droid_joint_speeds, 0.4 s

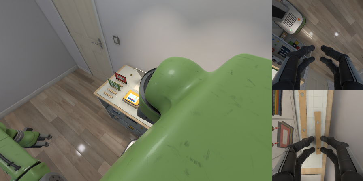R joints 85 47 16 14 26 -89 26, 138 -788 47, 0 -5 -100, 9 -99 5, 15, tips 18 -16 146, 18 15 146, -18 15 146, -18 -15 147. L joints 0 -3 78 36 57 -145 -80, 543 199 208, 0 0 -100, 73 68 0, 15, tips 19 16 146, 18 -15 146, -18 -16 147, -18 16 147. Torso joints 823. Base. Head -54 54. Camera 75 -63 810, 34 -47 -81, -81 -58 0

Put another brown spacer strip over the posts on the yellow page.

[0.00, 0.49, -0.73, -0.01, -0.09, 0.26, -0.11, 0.88, 0.000, 0.000, 0.000, 0.000, 0.000, 0.000, 0.000, 0.000, 0.000, 0.000, 0.000, 0.000, 0.00, 0.00, 0.00, 0.00, 0.00, 0.00, 0.00, 0.88, 0.000, 0.000, 0.000, 0.000, 0.000, 0.000, 0.000, 0.000, 0.000, 0.000, 0.000, 0.000, 0.000, 0.000, 0.000, 0.000, 0.00, 0.00]
